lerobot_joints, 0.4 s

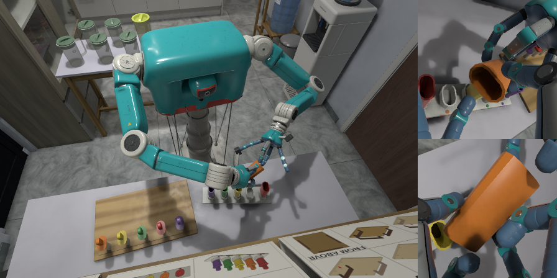R joints 73 18 -55 64 100 -70 37, 506 74 967, -15 66 -74, 98 22 0, 39, tips 0 -38 123, 19 0 91, 0 15 125, -19 0 91. L joints 30 53 -33 128 -134 45 9, 473 133 997, 62 -66 -42, 15 -42 89, 41, tips 0 27 123, 95 0 110, 0 -27 123, -96 0 108. Torso joints 452. Base. Camera 810 -175 1732, -55 16 -82, 28 96 0
{"right_j1.pos": 73.3, "right_j2.pos": 18.3, "right_j3.pos": -54.7, "right_j4.pos": 64.0, "right_j5.pos": 100.3, "right_j6.pos": -69.5, "right_j7.pos": 37.0, "right_grip.pos": 31, "right_thumb_x.pos": 0.0, "right_thumb_y.pos": -38.1, "right_thumb_z.pos": 122.9, "right_index_x.pos": 19.4, "right_index_y.pos": 0.0, "right_index_z.pos": 91.3, "right_middle_x.pos": 0.0, "right_middle_y.pos": 14.7, "right_middle_z.pos": 125.2, "right_ring_x.pos": -19.4, "right_ring_y.pos": 0.0, "right_ring_z.pos": 91.3, "left_j1.pos": 29.7, "left_j2.pos": 52.6, "left_j3.pos": -32.8, "left_j4.pos": 127.9, "left_j5.pos": -134.2, "left_j6.pos": 44.8, "left_j7.pos": 9.1, "left_grip.pos": 32, "left_thumb_x.pos": 0.0, "left_thumb_y.pos": 27.3, "left_thumb_z.pos": 122.9, "left_index_x.pos": 94.7, "left_index_y.pos": 0.0, "left_index_z.pos": 109.9, "left_middle_x.pos": 0.0, "left_middle_y.pos": -27.0, "left_middle_z.pos": 123.2, "left_ring_x.pos": -95.9, "left_ring_y.pos": 0.0, "left_ring_z.pos": 108.4, "t1.pos": 451.7, "forward.pos": 0.0, "left.pos": 0.0, "turn_left.pos": 0.0}

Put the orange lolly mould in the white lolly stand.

{"right_j1.pos": 73.3, "right_j2.pos": 18.3, "right_j3.pos": -54.7, "right_j4.pos": 64.1, "right_j5.pos": 100.3, "right_j6.pos": -69.5, "right_j7.pos": 37.1, "right_grip.pos": 20, "right_thumb_x.pos": 0.0, "right_thumb_y.pos": -35.6, "right_thumb_z.pos": 122.4, "right_index_x.pos": 19.5, "right_index_y.pos": 0.0, "right_index_z.pos": 91.3, "right_middle_x.pos": 0.0, "right_middle_y.pos": 11.5, "right_middle_z.pos": 124.3, "right_ring_x.pos": -19.5, "right_ring_y.pos": 0.0, "right_ring_z.pos": 91.3, "left_j1.pos": 30.6, "left_j2.pos": 50.1, "left_j3.pos": -34.0, "left_j4.pos": 126.2, "left_j5.pos": -136.0, "left_j6.pos": 45.3, "left_j7.pos": 8.9, "left_grip.pos": 22, "left_thumb_x.pos": 0.0, "left_thumb_y.pos": 20.9, "left_thumb_z.pos": 122.9, "left_index_x.pos": 96.9, "left_index_y.pos": 0.0, "left_index_z.pos": 107.8, "left_middle_x.pos": 0.0, "left_middle_y.pos": -19.2, "left_middle_z.pos": 123.2, "left_ring_x.pos": -95.4, "left_ring_y.pos": 0.0, "left_ring_z.pos": 109.0, "t1.pos": 451.8, "forward.pos": 0.0, "left.pos": 0.0, "turn_left.pos": 0.0}
